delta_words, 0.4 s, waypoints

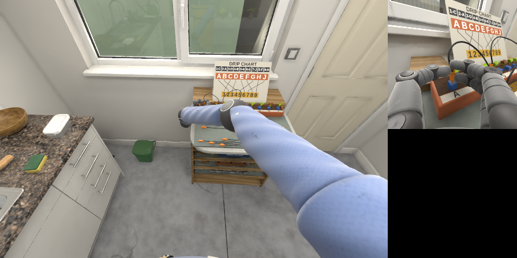R 82 761 992, 51 4 86, 86 -3 -51, 1, tips 0 -14 158, 15 4 160, -15 15 160. Base. Camera 1713, 0 73 68, 100 0 0

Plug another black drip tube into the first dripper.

R right 5 down 3 tipaway 0 close 1t500508496i500494497m500492497 B500500500
